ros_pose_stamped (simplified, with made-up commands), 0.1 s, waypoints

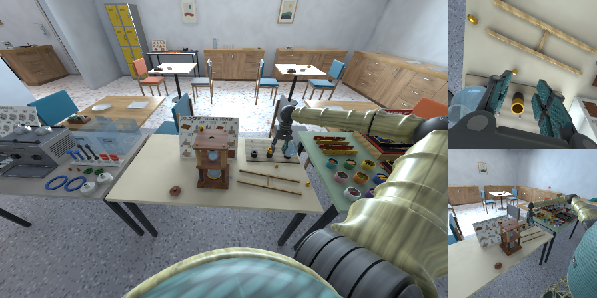R 595 -653 169, -5 4 -100, 57 82 1, 50. Base. Head -27 41. Camera 125 -44 773, 67 -34 -66, -45 -89 0
pose: {position: {x: 0.5948, y: -0.6535, z: 0.1685}, orientation: {x: -0.299, y: -0.954, z: -0.014, w: 0.029}}
gripper: {position: 0.0496}
base: {forward: 0.0000, left: 0.0000, turn_left: 0.000}
head: {pan: -0.468, tilt: 0.714}

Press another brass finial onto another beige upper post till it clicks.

pose: {position: {x: 0.5834, y: -0.6704, z: 0.0894}, orientation: {x: -0.266, y: -0.964, z: -0.004, w: 0.001}}
base: {forward: 0.0000, left: 0.0001, turn_left: 0.000}
head: {pan: -0.462, tilt: 0.715}
